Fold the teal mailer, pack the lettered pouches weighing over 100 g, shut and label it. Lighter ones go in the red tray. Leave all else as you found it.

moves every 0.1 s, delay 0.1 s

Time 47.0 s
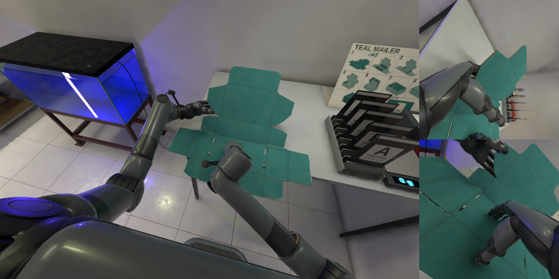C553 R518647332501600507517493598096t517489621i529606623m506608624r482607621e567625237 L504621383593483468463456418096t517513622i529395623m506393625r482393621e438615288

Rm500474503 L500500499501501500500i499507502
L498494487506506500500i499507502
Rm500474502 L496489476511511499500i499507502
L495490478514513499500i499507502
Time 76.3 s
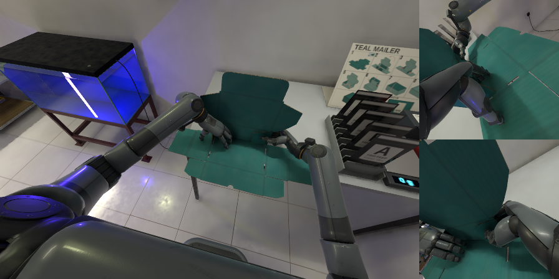C553 R556636353409534523527508596005t518544619i525565625m506565624r486566621e575623232 L503646355504600506404502529096t517511621i529394623m506393624r482393621e423605297

R502501499499495497500t500498500i500502499m500502500r500502500
R503501499499495496500t500484503i501509500m500509501r499508500
R505501499500495496500t500484504i500505500m500505501r500504500
R507501499500496496500t500476504i501509500m500510501r499508500
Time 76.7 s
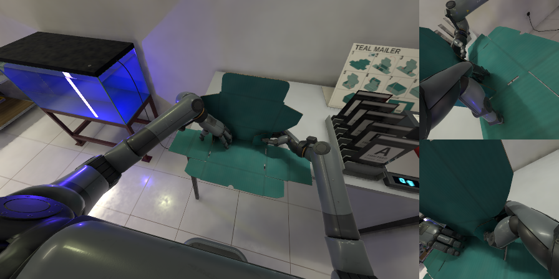C553 R556636352409538515520508598020t518535621i526572625m506572624r485572620e578622233 L503646355504600506404502529096t517510621i529394623m506393624r482393621e423605297

R508500499499496495500t499481502i500504500m500503500r500503500 Lm500497501
R509500500499497494500t499483500i501509499m500506500r499506500 Lt501498501
R511500501500499494500t500497500i500505500m500502500r500502500
R514500500500500493500t500499500i501507499m500505500r500505500
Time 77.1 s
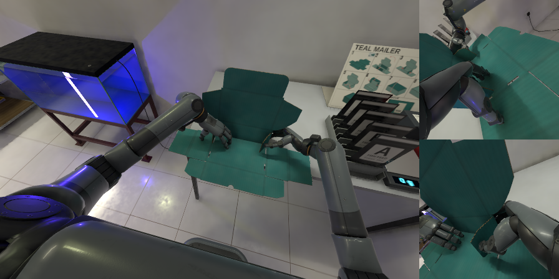C553 R559636351412545511515507599051t517513623i527581624m506579625r485577621e582621234 L503646355504600506404502529096t517510622i529394623m506393624r482393621e423605297

R517500500500501492500t500499500i501506500m500504500
R519500501501501492500t500497500i501506500m500504500r500505500
R519500501501501493500i500501500m500501500
R513500502500501496500i500497500 Lt502497500m500496501
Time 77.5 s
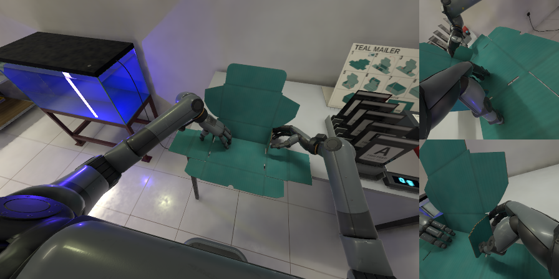C553 R566636350418555512517504598058t517511623i527589624m506583625r484582621e585619234 L503646355504600506404502529096t517510622i529394623m506393624r482393621e423605297

Ri500496500 Lt502498500
Ri500496501 Lt502497501
Ri500496501
Ri500495500 L500515499
